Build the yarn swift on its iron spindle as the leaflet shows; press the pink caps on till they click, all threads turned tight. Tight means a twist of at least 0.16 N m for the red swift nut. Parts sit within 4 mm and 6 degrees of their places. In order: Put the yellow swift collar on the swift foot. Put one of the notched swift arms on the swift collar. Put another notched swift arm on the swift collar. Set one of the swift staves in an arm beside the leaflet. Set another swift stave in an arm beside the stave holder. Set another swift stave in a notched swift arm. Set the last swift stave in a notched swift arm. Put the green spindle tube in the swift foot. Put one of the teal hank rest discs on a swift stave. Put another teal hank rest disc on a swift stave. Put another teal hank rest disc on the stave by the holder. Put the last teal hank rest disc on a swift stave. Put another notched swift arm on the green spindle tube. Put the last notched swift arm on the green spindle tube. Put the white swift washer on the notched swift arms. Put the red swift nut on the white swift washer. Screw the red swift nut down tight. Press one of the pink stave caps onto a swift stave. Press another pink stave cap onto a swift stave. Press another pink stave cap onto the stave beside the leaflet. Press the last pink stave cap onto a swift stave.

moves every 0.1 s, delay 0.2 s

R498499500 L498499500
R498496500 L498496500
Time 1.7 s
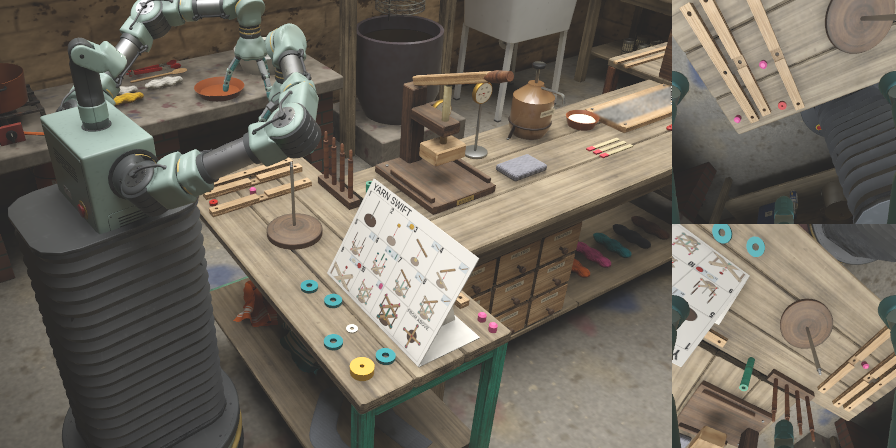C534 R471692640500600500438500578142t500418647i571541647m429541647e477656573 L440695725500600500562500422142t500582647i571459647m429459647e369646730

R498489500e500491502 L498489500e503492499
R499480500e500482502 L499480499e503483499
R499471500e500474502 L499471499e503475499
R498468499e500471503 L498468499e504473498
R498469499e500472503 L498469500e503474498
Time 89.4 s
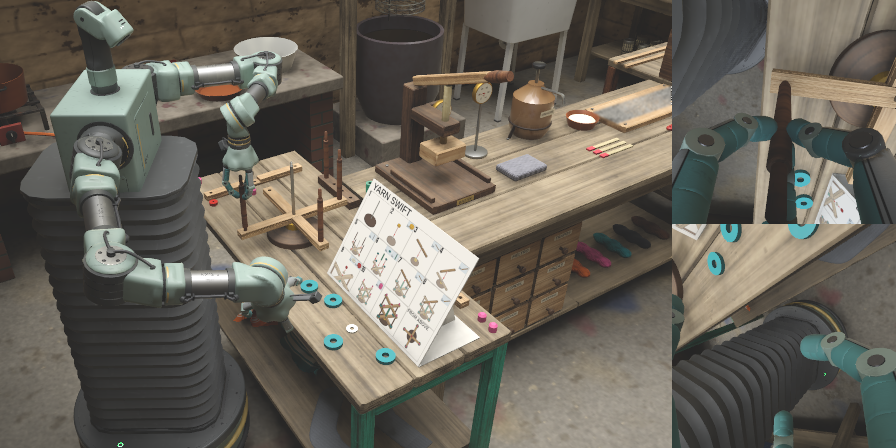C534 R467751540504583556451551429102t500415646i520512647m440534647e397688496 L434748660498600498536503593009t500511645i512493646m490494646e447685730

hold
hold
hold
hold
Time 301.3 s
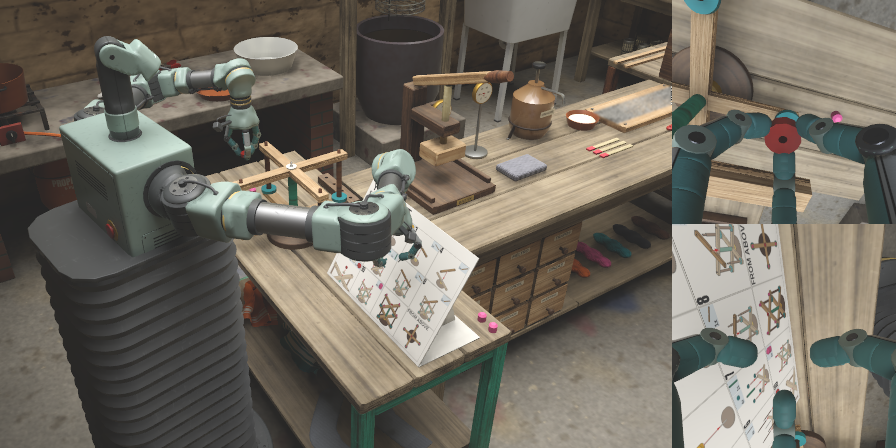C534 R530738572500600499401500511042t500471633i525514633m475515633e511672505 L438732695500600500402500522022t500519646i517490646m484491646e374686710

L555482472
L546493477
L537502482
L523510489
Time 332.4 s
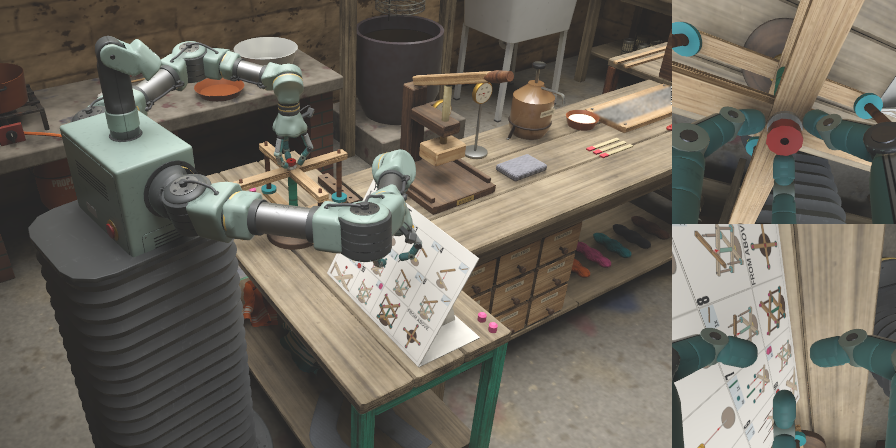C534 R530738572500600499401500511042t500471633i525514633m475515633e511672504 L468733681500600500600500506034t500525646i522488647m478487646e399668701

L499499500500435500500
L499499500500435500500
L498499500500436500500
L498499499500436500500
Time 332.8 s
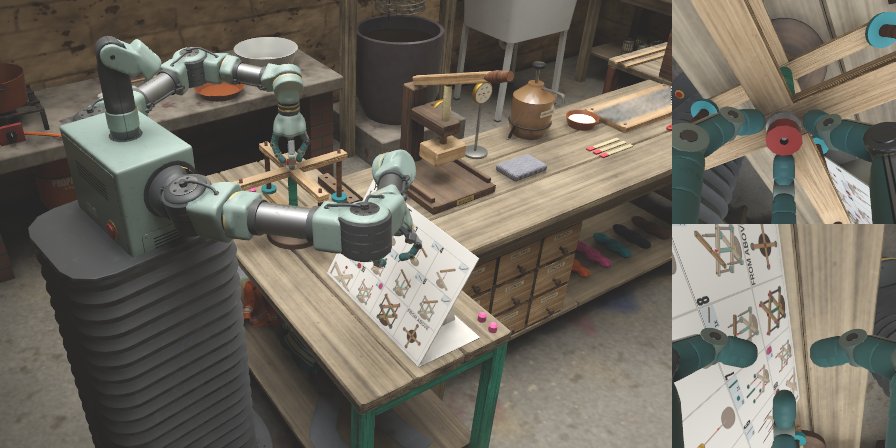C534 R530738572500600499401500511042t500471633i525514633m475515633e511672504 L468733681500600500567500575034t500525646i522488647m478487646e399673701

L498499500500435500500
L499499500500435500500
L499499500500435500500
L498499499500436500500
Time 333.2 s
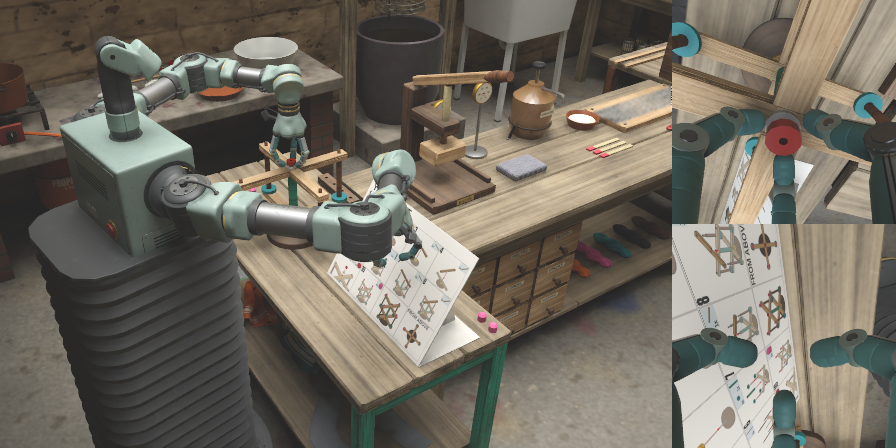C534 R530738572500600499401500511042t500471633i525514633m475515633e511672504 L467733681500600500494500600034t500525646i522488647m478487646e399677701

L498499500500436500500
L498499500500439500500
L499499500500457500500
L499499500500478500500
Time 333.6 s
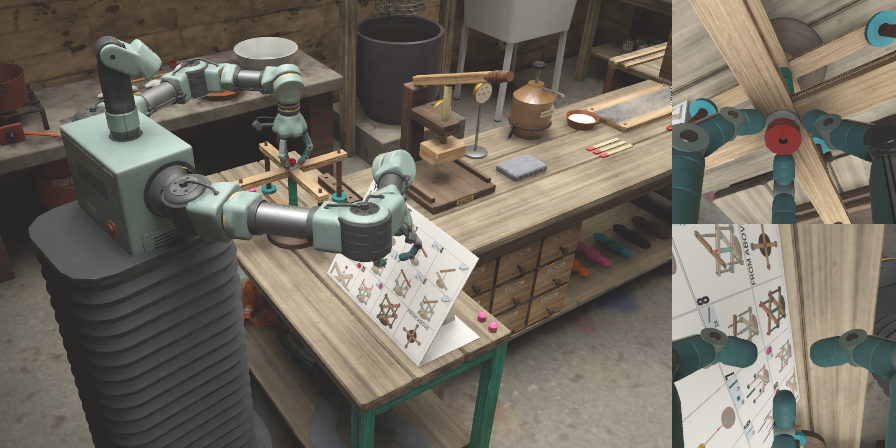C534 R530738572500600499401500511042t500471633i525514633m475515633e511672504 L468733681500600500426500567034t500525646i522488647m478487646e400681701

hold
hold
hold
L497498499500504500500t500496500i496502500m503502500
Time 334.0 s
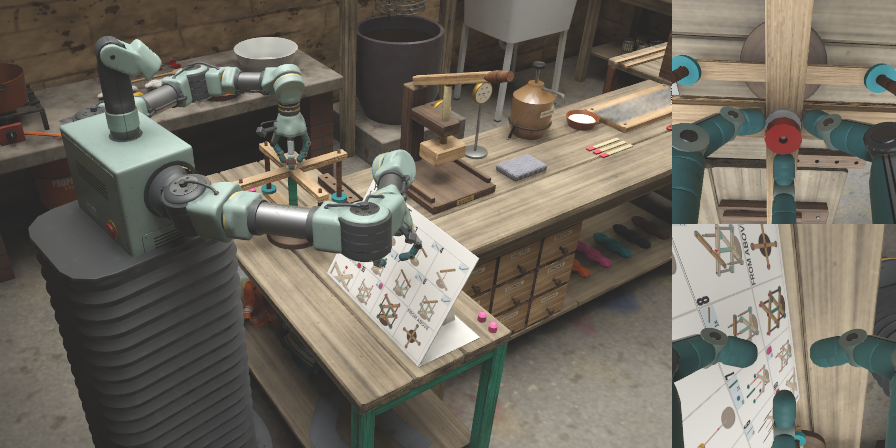C534 R530738572500600499401500511042t500471633i525514633m475515633e511672504 L468733681500600500410500543034t500525646i522488647m478487646e400683701

L497498499500509500500i495502500m504502500e502501499
L498498499500517500500t500495500i495503500m504502500
L498499500500526500500t500496500i495503500m504502500
L499499500500541499500t500496500i495503500m504502500
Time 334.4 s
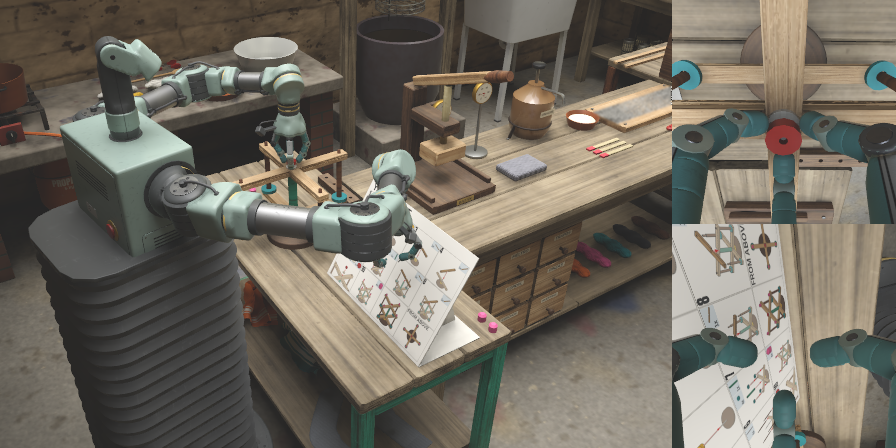C534 R530738572500600499401500511042t500471633i525514633m475515633e511672504 L467733681500600500414500552026t500521646i518490647m481489646e400683701

L498499500500554499500t500495498i493504497m506503497
L498499500500562500500t500485492i480513487m520510488
L498499500500564500500t500479488i473517480m527514482
L498498500500565500500
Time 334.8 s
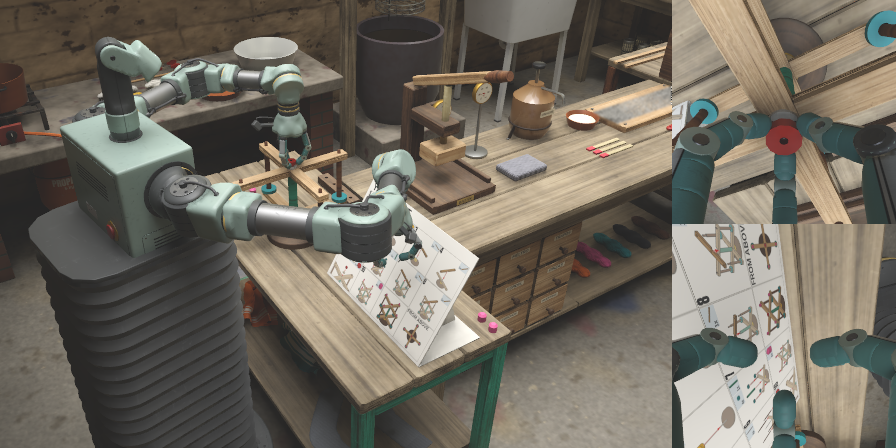C534 R530738572500600499401500511042t500471633i525514633m475515633e511672504 L467733681500600500457500590022t500519646i515490647m482491646e400679701

L498498500500565500500t500479488i473518480m528513482
L498498499500565500500i473519479m529512481
L498498499500565500500t500478488m530512481
L498498499500566500500t500477486i471520476m532513478
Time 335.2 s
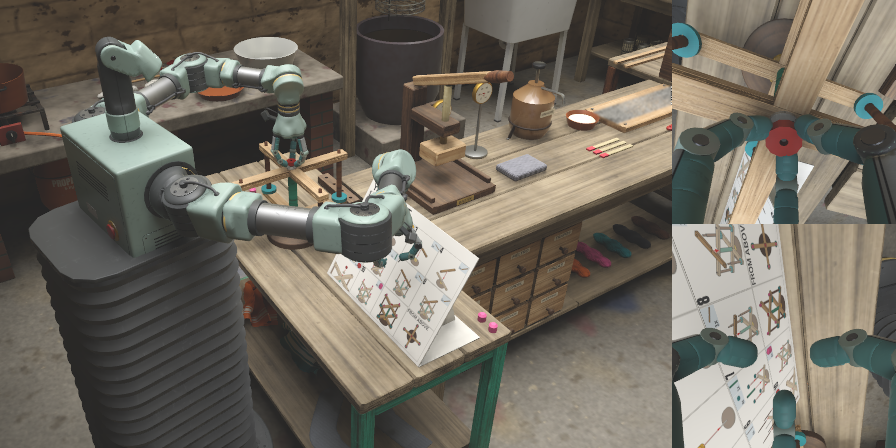C534 R530738572500600499401500511042t500471633i525514633m475515633e511672504 L467733681500600500533500594020t500518646i514490646m483493646e399674701

L498498499500566500500t500474484i468522472m534514475
L498498499500566500500t500473483i467522471m535515474
L498498500500565500500
L497498500500565500500
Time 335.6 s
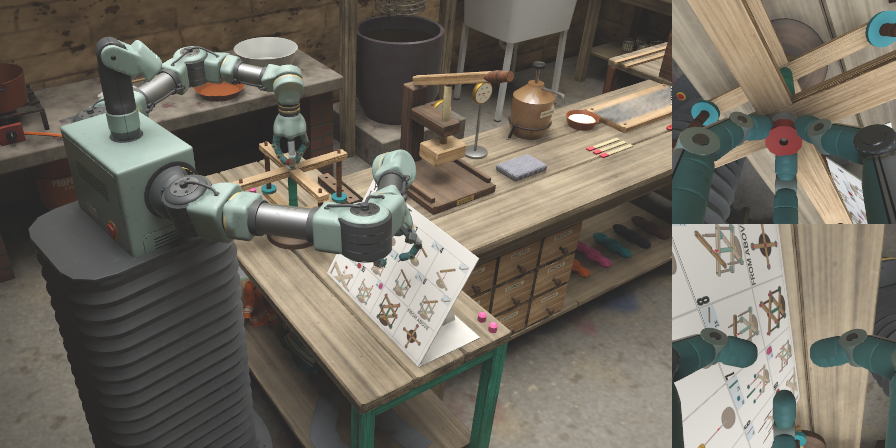C534 R530738572500600499401500511042t500471633i525514633m475515633e511672504 L468733681500600500591500542020t500517645i515490646m483493645e400669701

L497498500499565500500
L497498500499566500500
L498498500499566500500i467523470m535514474
L498498500500566500500
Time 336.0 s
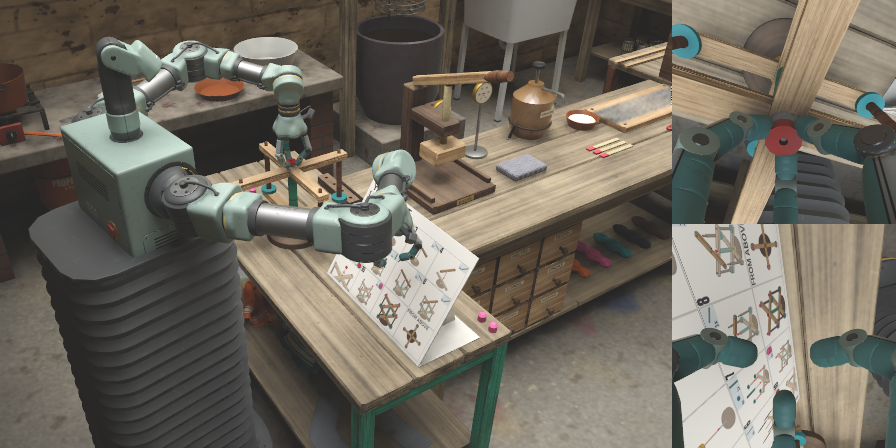C534 R530738572500600499401500511042t500471633i525514633m475515633e511672504 L468733681500600500594500465020t500517645i515490646m484493645e400665700

L498498500500565500500
L498498500500565500500
L498498500500566500500m536512474
L497498500500566500500t500474484i470527471m538509474
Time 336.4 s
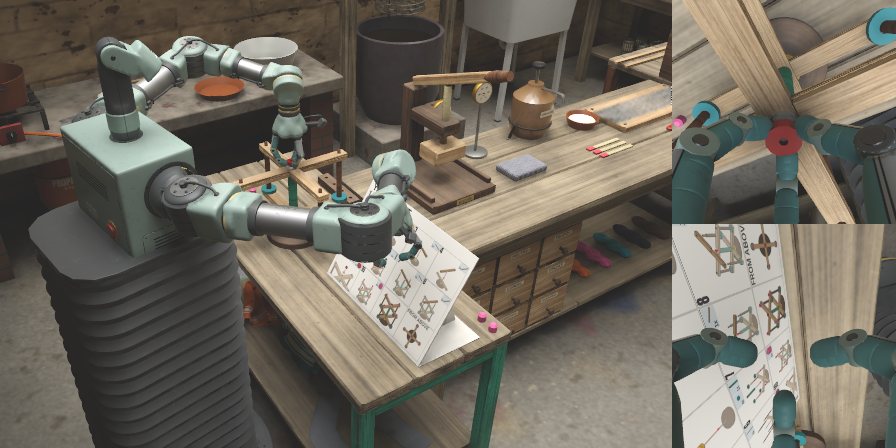C534 R530738572500600499401500511042t500471633i525514633m475515633e511672504 L468733681500600500541501409020t500517645i513488646m482495645e400662699

L497497500500564500500
L497497501500551500500i473532471m540504475
L498499500500483500500i476535471m540503475
L501498499500465499500t499474484i477537471m534501478
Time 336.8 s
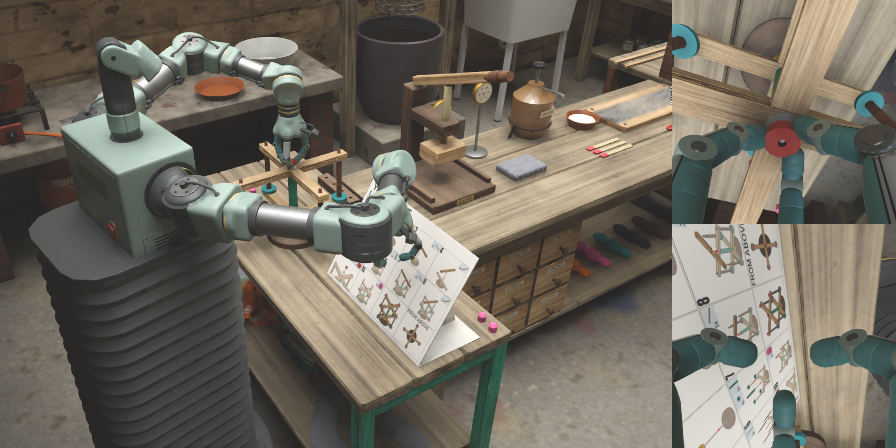C534 R530738572500600499401500511042t500471633i525514633m475515633e511672504 L467733681499600501469500405018t500517645i509483645m485499644e400660699

Lt499474484i477538471m532500480
hold
Lm525507483
L505499498500501500500i472536469
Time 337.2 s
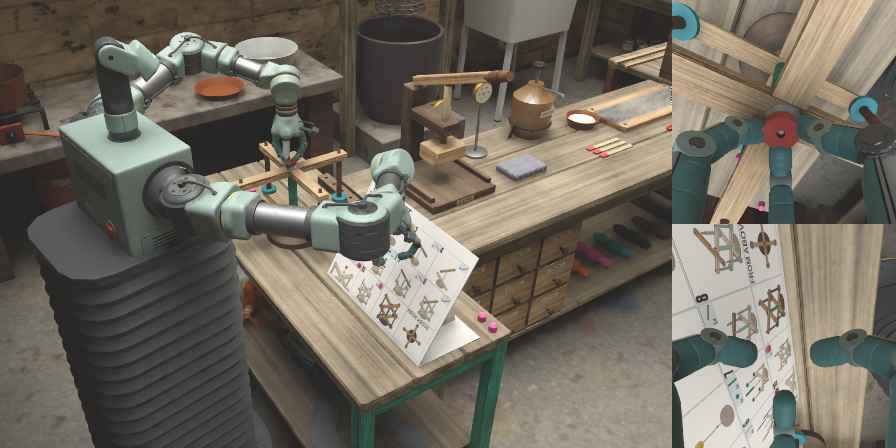C534 R530738572500600499401500511042t500471633i525514633m475515633e511672505 L466733681500600500498500400017t500517645i514486646m493491643e399661699

L505499498500506500500m523508484
L505499497500511499500
L505499497500513499500i473537468m522507485
L505499497500512499500
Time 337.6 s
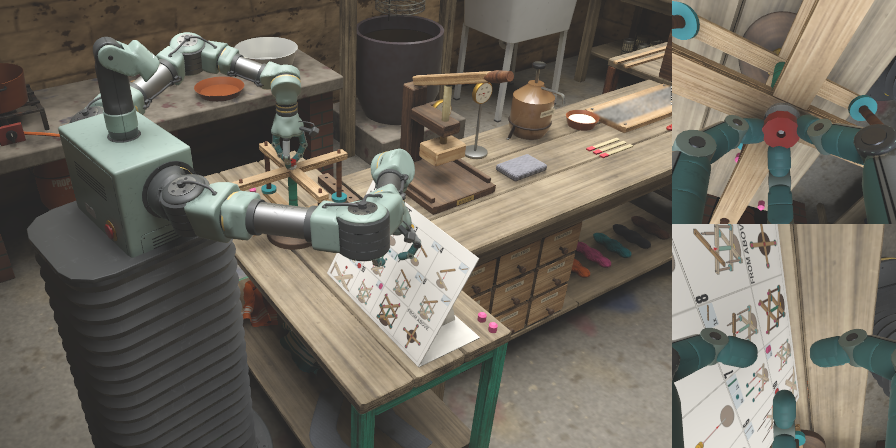C534 R530738572500600499401500511042t500471633i525514633m475515633e511672505 L466733682499600500492500400017t500518645i514486646m492492643e400660699

hold
Lt500472483i475539468m523504486
L504499496500502499500
Lm522503487
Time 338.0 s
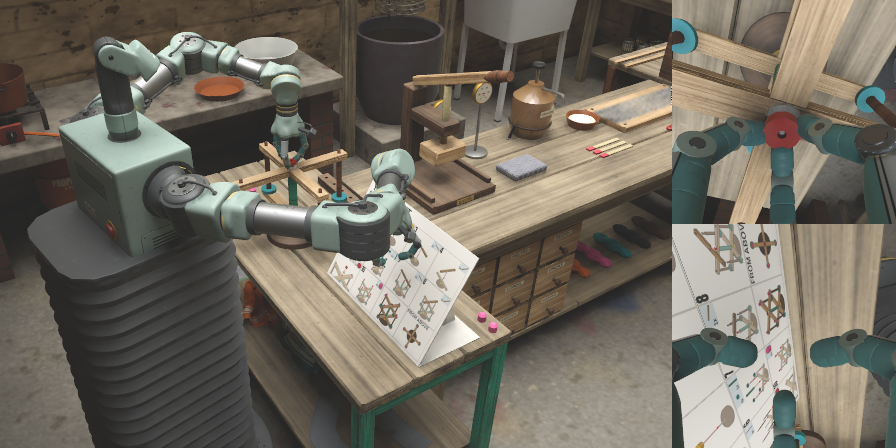C534 R530738572500600499401500511042t500471633i525514633m475515633e512672505 L466733682499600500483500402016t500518645i512486645m491493643e400660699

hold
L500499499500500500500
hold
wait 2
L499499499t500472482m521503488
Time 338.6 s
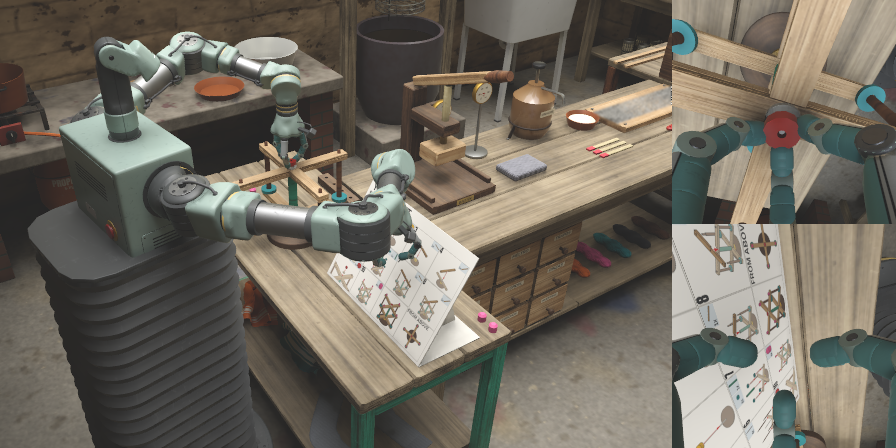C534 R530738572500600499401500511042t500471633i525514633m475515633e511672504 L466733682499600500482500402016t500518645i512486645m491493643e399660699

hold
L499499499500500500500
Lm520502489
L499499500
